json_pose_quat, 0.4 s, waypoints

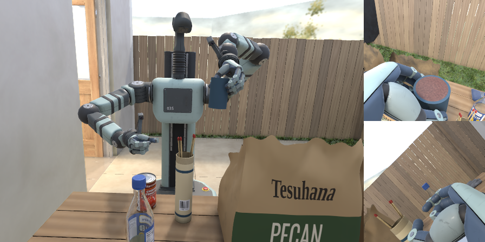R 633 -50 189, 47 88 12, 88 -48 7, 8, tips 15 24 91, 15 54 91, 5 37 62, -8 34 55. L 631 137 361, 54 -58 -61, -73 -69 0, 45, tips 13 -8 105, 18 -66 105, 3 -66 105, -11 -62 102. Camera 1269 41 408, -97 -1 -23, -2 100 2
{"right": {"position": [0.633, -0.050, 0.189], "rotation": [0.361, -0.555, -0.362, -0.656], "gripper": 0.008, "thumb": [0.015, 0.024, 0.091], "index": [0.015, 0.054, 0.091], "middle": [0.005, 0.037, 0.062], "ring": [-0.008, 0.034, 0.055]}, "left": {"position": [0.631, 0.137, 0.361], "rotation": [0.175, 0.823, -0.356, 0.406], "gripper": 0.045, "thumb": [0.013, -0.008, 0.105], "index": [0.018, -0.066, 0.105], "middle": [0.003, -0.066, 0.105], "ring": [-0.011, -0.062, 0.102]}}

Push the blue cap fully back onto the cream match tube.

{"right": {"position": [0.625, -0.061, 0.184], "rotation": [0.362, -0.554, -0.362, -0.657], "gripper": 0.009}, "left": {"gripper": 0.030, "thumb": [0.015, -0.045, 0.094], "index": [0.017, -0.045, 0.100], "middle": [0.004, -0.053, 0.101], "ring": [-0.010, -0.058, 0.101]}}
